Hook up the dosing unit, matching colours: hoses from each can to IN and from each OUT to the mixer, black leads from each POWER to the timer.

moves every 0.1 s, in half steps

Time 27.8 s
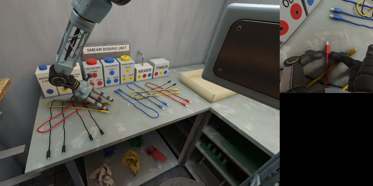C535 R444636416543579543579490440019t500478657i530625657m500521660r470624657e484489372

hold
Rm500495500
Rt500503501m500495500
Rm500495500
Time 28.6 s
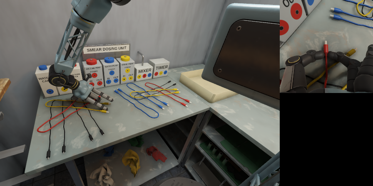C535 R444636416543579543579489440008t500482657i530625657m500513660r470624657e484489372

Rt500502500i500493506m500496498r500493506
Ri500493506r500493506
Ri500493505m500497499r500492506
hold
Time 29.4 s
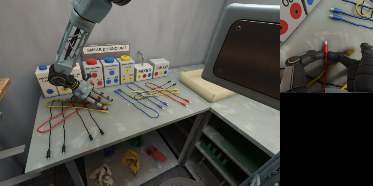C535 R445635416544579542579488440007t500482658i530609668m500512660r470617664e485488373

R499454502502492501500t500524484i500493504m500465472r500492506
R497448503500484500500t500521486i500492504m500469477r500492505
R495448509500472500500t500520487i500492504m500472481r500492505
R494454513498460499500t500517490i500491504m500476485r500492505
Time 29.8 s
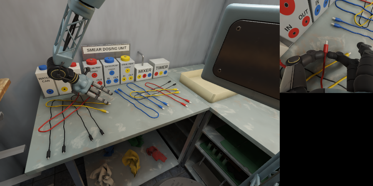C535 R444624417538579548586489451007t500481659i530601673m500511659r470607671e485475374

R491460516499450498500r500492505
R491468518499446498500t500520487i500495503m500472481r500493504
R489480516498444499500t500523485i500497502m500469477r500497501
R491492518500444500500t500525482m500466473
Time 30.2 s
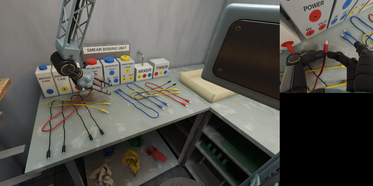C535 R441618421517580558599487489006t500482659i530594676m500511660r470598675e485461373

R491506518500444500500t500527480m500463469r500499500
R490520520498446499500i500501500r500497501
R489528522498450499500i500501500
R489532524500456500500r500497501
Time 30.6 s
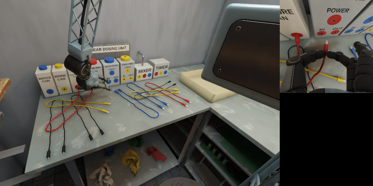C535 R438621426494580560595486529006t500482660i530595676m500511660r470596676e486459374

R489528522500470500500
R490520520500484500500
R492512514499492502500t500526480i500499500m500464471r500499501
Rt500524483m500467475r500498501
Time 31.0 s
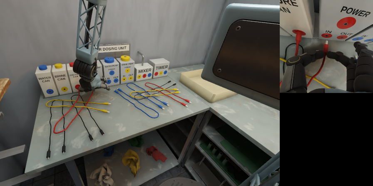C535 R436626429485580558589486543006t500482660i530594677m500511660r470595676e487462376

R499500504t500521486i500495502m500471480r500494502
Rt500518488i500493503m500475484r500494502
R500500500t500515490i500496502m500479487r500496501
Ri500501500m500479487r500501500
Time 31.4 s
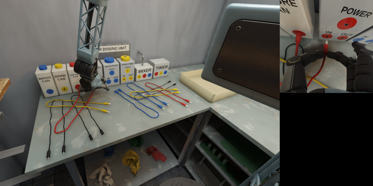C535 R436626430484580558589486543006t500482660i530589678m500511661r470590678e487463376

Ri500510496r500509496
Ri500523488r500521490
Ri500523487r500523487
Ri500522485r500522486
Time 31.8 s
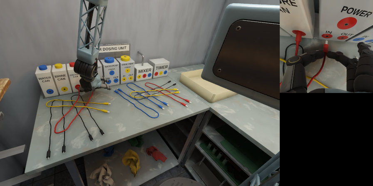C535 R436626430484580558589486543006t500482660i530608670m500511661r470607670e487463376

Ri500519486r500519486
hold
Rr500508493
hold
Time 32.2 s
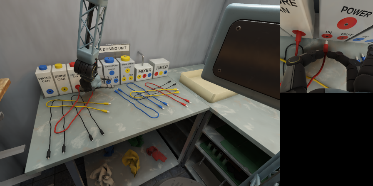C535 R436626430484580558589486543006t500482660i530625657m500511661r470624657e487463376

hold
hold
R500498508506494502500
R498498514510490503500
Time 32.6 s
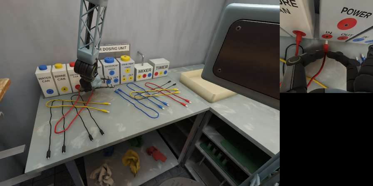C535 R436626430483579559588486545006t500482660i530626656m500511661r470626655e488463377

R498500514508492502500e500506500
R496498513e498506499
R495498511e500502500
R495498511e501502502
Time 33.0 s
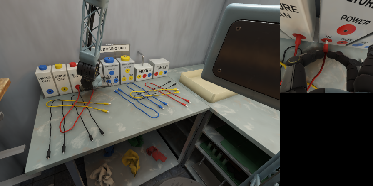C535 R435625433480577561587485547006t500482660i530626656m500511661r470626655e488464377

R496500513e501504502
R496498515e499506502
R496498513
R496498513
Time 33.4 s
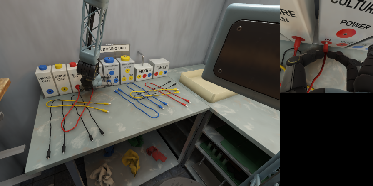C535 R434625435480577561587485547006t500482660i530626656m500511661r470626655e488464377

hold
hold
hold
R501500504t500504498i500499501m500500499r500498502
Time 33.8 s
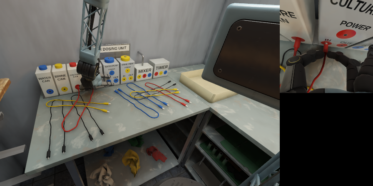C535 R434625435480577561587485547006t500482660i530626656m500511661r470626655e488464377

R501500502t500500498m500506499
Rt500499497m500508498
R502502501503500503500
R503504497520500510500t500499498m500503500
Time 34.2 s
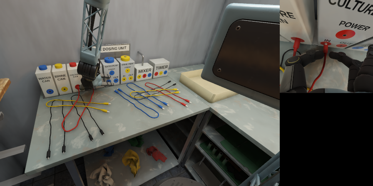C535 R434625436479575563587485547014t500480658i530625656m500518659r470625657e488465377

R505506491536500519500m500500501
R502508486549498525500m500499501
R500506487552498528500
R501506490541498523500t500501501m500499500
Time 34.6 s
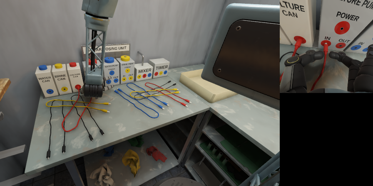C535 R434626434469549581589485543014t500480657i530625656m500518660r470624657e484479372

R500504492527498514500
R501502496t500500501
R501502498505500504500
hold
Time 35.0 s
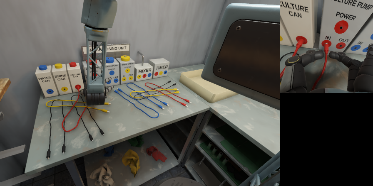C535 R434626433465537586590486542013t500481657i530625656m500517660r470624657e482487369

hold
Rt500501500m500498500
Rt500504500m500495500
hold
Rt500504500m500495500
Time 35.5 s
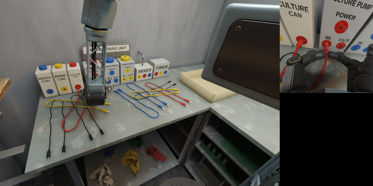C535 R434626433465537586590486542006t500484657i530625656m500513660r470624657e482488369

Rt500504500m500495500
Rm500495500
Rt500504500m500495500
Rt500499500m500499499
Rt500503498i500497502m500494496r500498502
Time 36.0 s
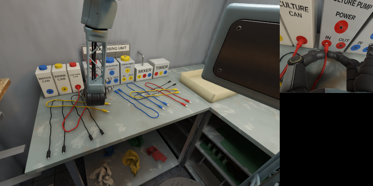C535 R434626433465537586590486542003t500485658i530625657m500511661r470624657e482487369

R497498510i500496504m500493496r500496503
R494496519t500504498i500495504r500495504
R491494522i500496504r500496503
R490494526m500492497r500497502
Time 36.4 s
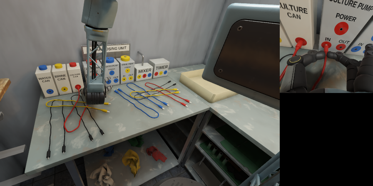C535 R433626435465537586590486542002t500485657i530620661m500511659r470620661e482487369

R488496526t500505499i500497502r500497503
R488496528t500506498i500499500m500491496
hold
R491498524i500498501m500489496r500497502
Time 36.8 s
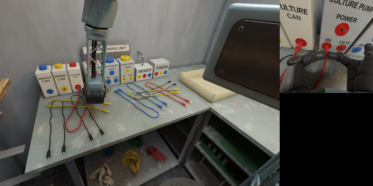C535 R433626435465537586589486542003t500485656i530618662m500512658r470618663e483487370

R497498518t500507498i500497503m500488496r500499501
R500498513
R497500510t500508498i500497502m500487495r500498501
R496500507t500508497i500498501m500486494r500501499
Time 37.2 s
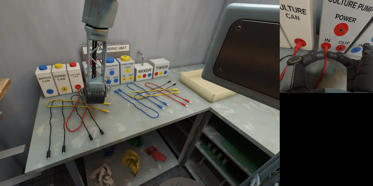C535 R433626436465537586590486542002t500485657i530615665m500511659r470616664e483487370

hold
Rt500509496i500499501m500485492r500498501
R498500508
R498500506t500505497i500501499m500490494r500499500
R501500502t500498499i500507494m500500498r500507495
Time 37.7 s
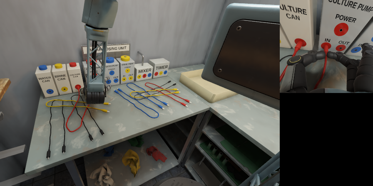C535 R433626436465537586590486542002t500485657i530614666m500511660r470614665e483487370

Rt500493500i500511491m500508500r500511492
R500500500t500493501m500510501r500509493
R501498498t500493502
R501494496t500497501m500504501
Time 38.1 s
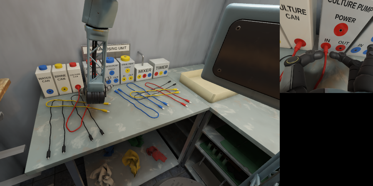C535 R433625436465537586590486542018t500479658i530624657m500520660r470624658e483487370

R503482488500502500500i500501499m500501500e491482489
R504470478498508499500
R505462470496520499500
R507464469495534496500
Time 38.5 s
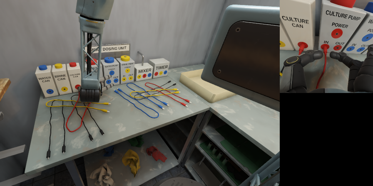C535 R435619431474538589593486533019t500478658i530624657m500520660r470624657e481481368

R507474469491546495500
R505484468490552497500
R508492467488556499500
R508498467487558500500
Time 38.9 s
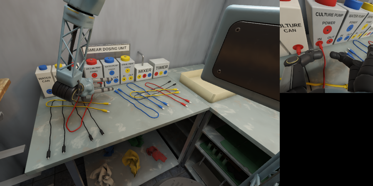C535 R437616424509546588599486497019t500478658i530625657m500520660r470625657e480479366

R507500469487558500500
R508502471487558500500
R510502472489558503500
R510500474491558504500
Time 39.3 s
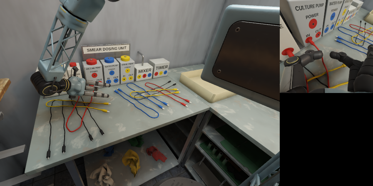C535 R440616417544553573589486457019t500478658i530625657m500520660r470625657e481486367

R510500474490558505500
R510500474490558507500
R512500474491558508500
R514500475491558508500
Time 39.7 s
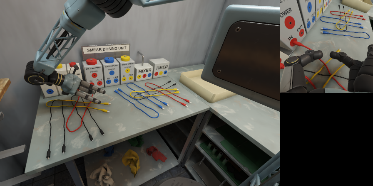C535 R442616410566560544563486424019t500478658i530625657m500520660r470625657e483497368

R514500475493556508500
R514500475495556509500
R516500475495556509500
R516500475495556511500
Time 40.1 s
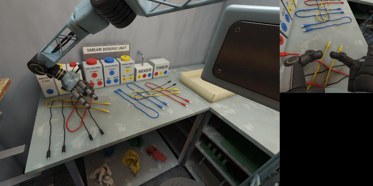C535 R445616403574567512528486405019t500478658i530625657m500520660r470625657e486504370

R516502473497556512500
R519502472499556510500
R520510468499548510500
R518518466500538508500
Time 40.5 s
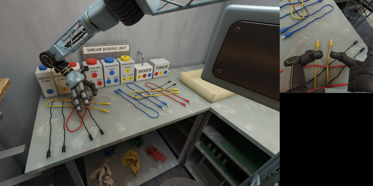C535 R449618396567572485492487401019t500478658i530625657m500520660r470625657e493503381

R515526469498526506500
R511530478499514504500
R507522490
R504510495
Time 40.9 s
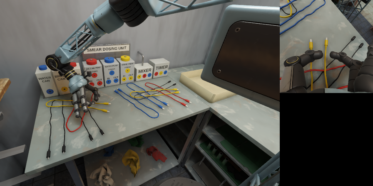C535 R451623392564574478483486402019t500478658i530625657m500520660r470625657e497504384

hold
hold
hold
R518512495501502504500
R537524488504504507500
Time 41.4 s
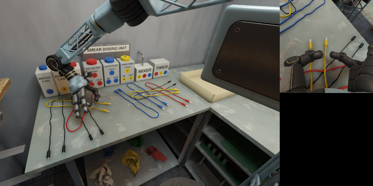C535 R451624391564574478483486402019t500478658i530625657m500520660r470625657e499503386

R545530488505504510500
R541532487505504510500
R526532491502504507500
R512530495
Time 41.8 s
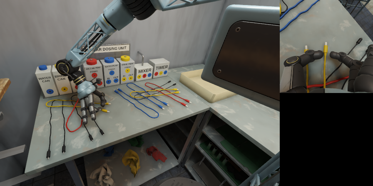C535 R460631388558579479481489403019t500478658i530625657m500520660r470625657e505499394

R505526497
R501518498
R501510498
R500506500
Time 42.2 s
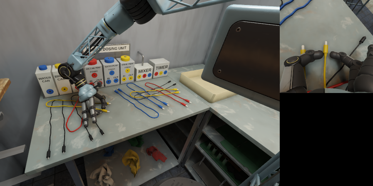C535 R460635388558579479480489403018t500478658i530625657m500520660r470625657e505502393

hold
R502504501499500502500
hold
hold
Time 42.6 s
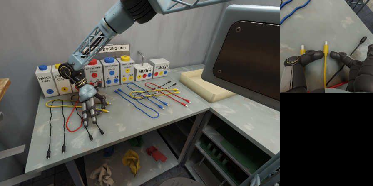C535 R460636388557580479480489403018t500479657i530625657m500520660r470625657e505502393

hold
Rt500501501m500498500
Rt500504501m500495500
hold
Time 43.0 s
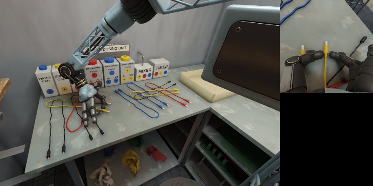C535 R460636388557580479480489403015t500480657i530625657m500518660r470625657e505502393

Rt500504501m500495500
Rt500503500m500495500
Rt500503500m500495500
Rt500499500m500499499
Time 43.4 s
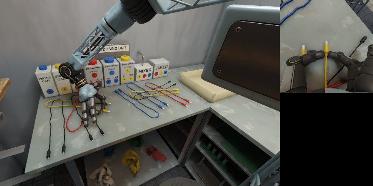C535 R460636388557580479480489403007t500483658i530625657m500514661r470625657e506502393

Rt500502499i500496504m500495497r500497502
Ri500494505r500494505
Ri500493506r500493506
Ri500492506r500495504
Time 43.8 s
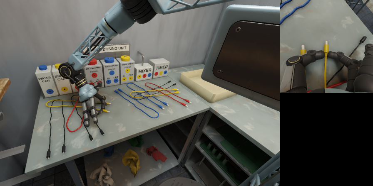C535 R460635388557579479480488403007t500483658i530619662m500513660r470619662e506502394

Ri500492506r500495504
Ri500492506
R502500501t500505498i500492505m500492496r500497502
R502486501t500512493i500496503m500481488
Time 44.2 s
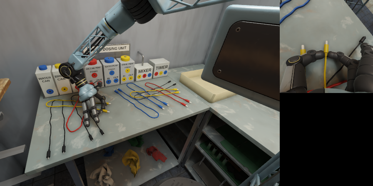C535 R460635388557579478480487403007t500483658i530609669m500513660r470616665e506502394

R502466501t500520487i500496502m500469478r500497502
R500450500t500524483i500493504m500464471r500498501
R498440501501496498500t500522485i500492505m500468475r500498501
R491442504501490498500t500520487i500492505m500471480r500496502
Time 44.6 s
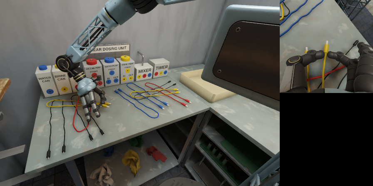C535 R460626388557579480481488402007t500483659i530603672m500512660r470607671e507493396

R480446505500480500500t500517489i500491504m500475484r500497502
R469456507500464500500t500514491i500493503m500480488r500501499
R457466510500452500500r500505497
R450476513501446498500t500515491i500497501m500478487
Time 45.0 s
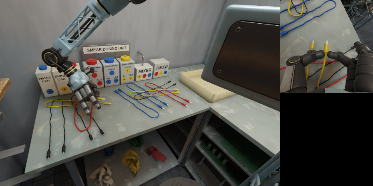C535 R454616390560580494506488401006t500483659i530595676m500512660r470601675e501486392

R448482514501442498500t500518489i500499500m500475483r500506496
R448488514500440500500t500520487m500471480r500505497
R450494515500440500500t500522484m500468476
R452498515500442500500t500525482i500501500m500465472
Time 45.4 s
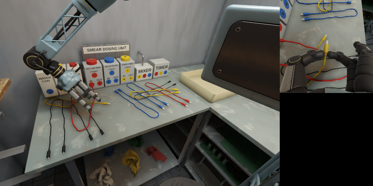C535 R442613394557579523552487416006t500483660i530594676m500512661r470606671e492484383

R450500515499442502500t500527480m500462468
R450500513501440502500
R452502515502440501500
R452502515500440500500
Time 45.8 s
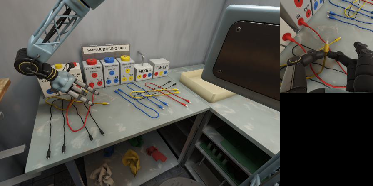C535 R430613398542579545583486446006t500483660i530595676m500512661r470608671e487481377

R452502515499440502500
R454502516499440502500
R454504516499442502500
R451508517499442502500
